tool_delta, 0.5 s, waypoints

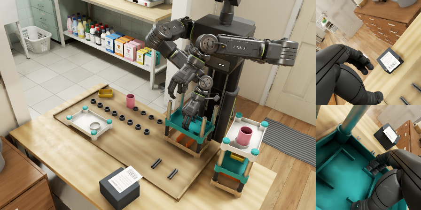R 198 822 950, -2 100 1, -60 0 -80, 58, tips 13 4 104, 20 75 105, 5 75 105, -9 35 47, -18 35 43. L 107 562 817, 0 100 0, 77 0 63, 40, tips 13 -13 104, 20 -65 105, 5 -66 106, -9 -34 56, -18 -33 50. Base. Camera 1796, 3 61 80, 100 -6 0

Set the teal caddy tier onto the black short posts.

R500499505500500500485t499514499i500493500m500492499r500501500l500500500 L500500500500500500500t500501500i500500500m500500500r500499499l500500500 B500500500
